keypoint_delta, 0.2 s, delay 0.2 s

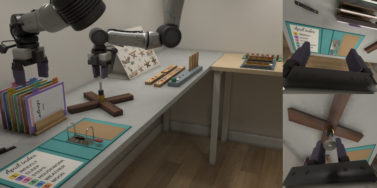R -191 373 1398, 1 100 0, 89 -1 -45, 31. L -371 279 1034, 0 100 0, 44 0 90, 94. Base. Camera 518, -1 32 95, 100 2 0

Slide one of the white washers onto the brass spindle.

R496513496527501487472501514 L500500500500500501500500501 B500500500
